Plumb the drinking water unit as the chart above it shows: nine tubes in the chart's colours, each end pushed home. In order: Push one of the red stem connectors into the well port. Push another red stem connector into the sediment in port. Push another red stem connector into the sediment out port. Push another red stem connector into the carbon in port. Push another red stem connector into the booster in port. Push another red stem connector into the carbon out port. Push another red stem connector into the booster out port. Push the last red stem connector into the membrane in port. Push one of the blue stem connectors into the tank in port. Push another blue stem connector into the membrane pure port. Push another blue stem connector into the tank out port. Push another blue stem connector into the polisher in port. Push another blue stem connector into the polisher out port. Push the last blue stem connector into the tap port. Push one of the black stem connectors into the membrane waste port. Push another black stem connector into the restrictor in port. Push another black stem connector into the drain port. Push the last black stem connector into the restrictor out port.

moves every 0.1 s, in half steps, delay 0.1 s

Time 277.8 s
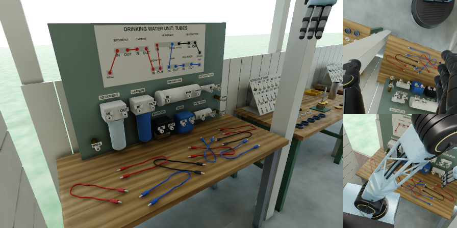C524 R668509487500600500432500427152t500408676i530590678m500590678r470590678e681362404

hold
Ri500503499r500503499
Ri500513494r500513494
Ri500520490r500520490
Ri500528483r500528483
Ri500522485r500522485
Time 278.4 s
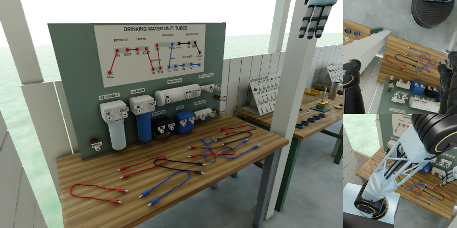C524 R668509487500600500432500427152t500408676i530606671m500590678r470606671e681362404

Ri500512491r500512491
Ri500506495r500506495
Ri500503497r500503497
hold
R500498500t500504500m500497500
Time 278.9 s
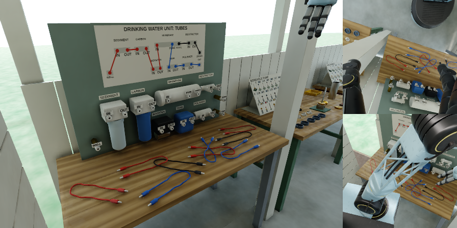C524 R668509487500600500432500427152t500407676i530622659m500590678r470622659e681362404

R500496500t500507500m500493500
Rt500510500m500490500
Rt500510499m500490499
Rt500510499m500490499
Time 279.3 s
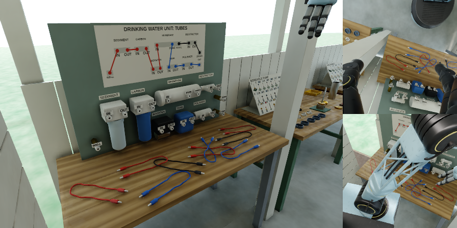C524 R668509487500600500432500427145t500414676i530621660m500583679r470621660e681361404

Rt500508500m500490500
Rt500507500m500490500
Rt500506500m500489500
Rt500507500m500489500
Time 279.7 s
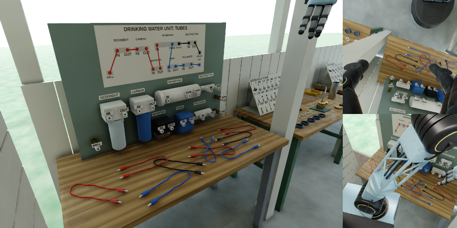C524 R668509487500600500432500427122t500425676i530621660m500570678r470621660e681361404

Rt500507500m500488500 B500500501
Rt500508499m500488500 B500500509
Rt500508500m500488500 B500500522
Rt500509499m500489497 B500500538
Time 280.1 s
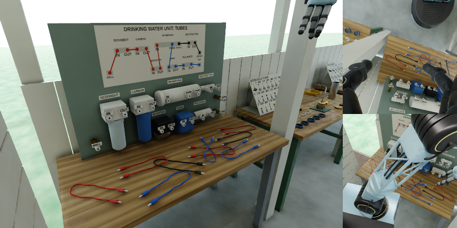C524 R667509488500600500432500426100t500432676i530621660m500556678r470621660e681361404

R496500499t500509500m500489492 B500500551
Rt500509500m500489487 B500500562
R496500499t500510500m500490485 B500500569
Rt500510500m500490490 B500500572
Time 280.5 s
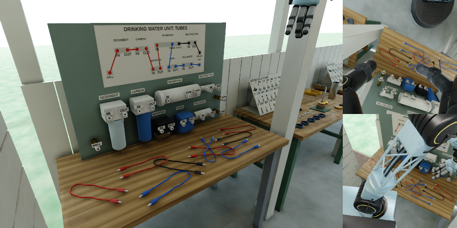C524 R644509488500600500445500417072t500443676i530621660m500539668r470621660e669361408

Rt500510495m500490495 B500500571
Rt500510490m500490499 B500500567
Rt500511486m500494500 B500500559
Rt500510486m500495500 B500500548
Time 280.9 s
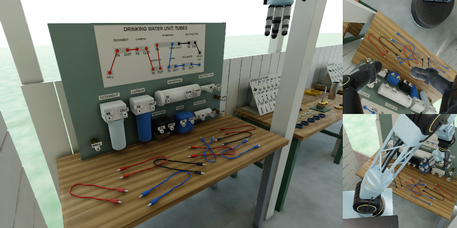C524 R618509484500600500460500408050t500454672i530621660m500528660r470621660e659361409

R503498501t500510491 B500500534
Rt500508496 B500500519
Rt500507499 B505500506
R503500501t500506500 B518500500
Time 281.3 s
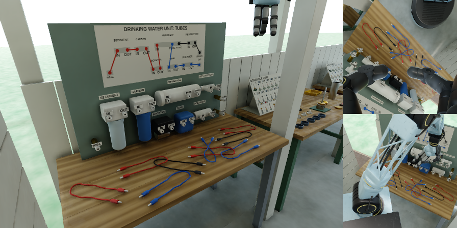C524 R604509479500600500470500405032t500468657i530621660m500523660r470621660e651361409

Rt500503501 B534500499
Rt500504500i500503497m500497499r500503497 B547500500
Rt500501500i500504497m500500499r500504497 B553500500
Rm500499499 B550500500
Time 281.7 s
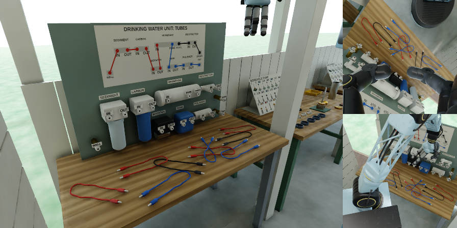C524 R593509483500600500470500405027t500472658i530621660m500523660r470621660e641361413

Rt500501500m500501501 B540500500
Rm500501501 B524500500
B509500497
Rt500501500 B501500488
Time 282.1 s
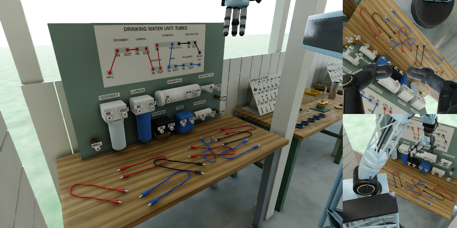C524 R576509488501600500470500405026t500473658i530624657m500523660r470624657e625361418

B500500475
R503500501 B500500461
R499502503 B500500449
B500500439
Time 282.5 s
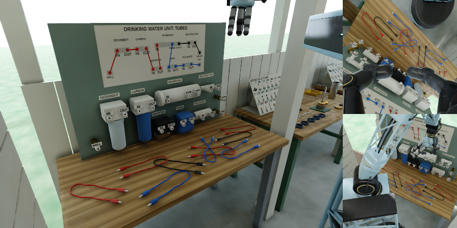C524 R585509491500600500464500407026t500474658i530625657m500523660r470625657e629361418

B500500432
B499500427
R500500500 B499500424
B500500424
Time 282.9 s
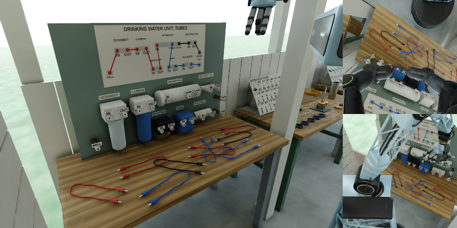C524 R612509496500600500448500415026t500474658i530625657m500523660r470625657e642361416

B500500428
B500500434
B500500441
B500500451
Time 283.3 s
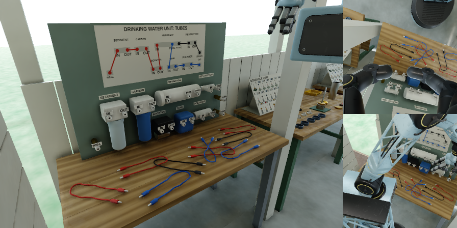C524 R642509496500600500431500427026t500474658i530625657m500523660r470625657e655361412

R497500501 B500500463
B500500477
hold
R496498500
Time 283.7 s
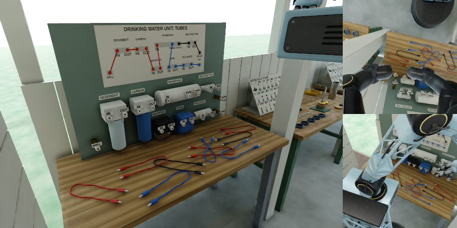C524 R658509493500600500424500435026t500474658i530625657m500523660r470625657e661361408

hold
hold
hold
hold
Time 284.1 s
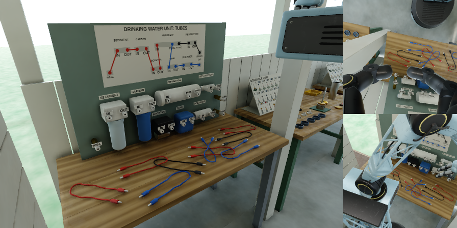C524 R658509493500600500424500435026t500474658i530625657m500523660r470625657e661361408

E502494
E505483
E508476
E506479
hold
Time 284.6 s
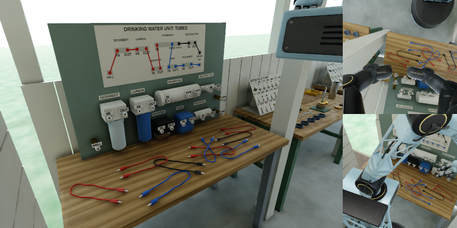C524 R658509493500600500424500435026t500474658i530625657m500523660r470625657e661361408

hold
hold
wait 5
R495500501
R487502502
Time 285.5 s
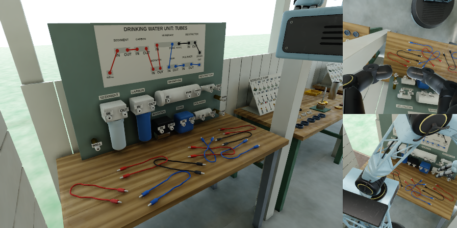C524 R658509493500600500424500435026t500474658i530625657m500523660r470625657e661361408

R480504502498500499500
R475506503e499506513
R469508505497500498500e501508514
R462510505498500496500e499508518
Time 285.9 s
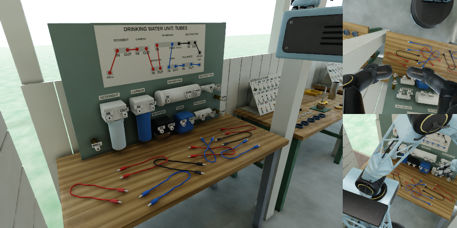C524 R655509494500600499424500435026t500474658i530625657m500523660r470625657e660362410

R455510505498498496500e494508522
R447510506498498496500e493508524
R443512505498500496500e491510527
R440514506499500495500e490510529
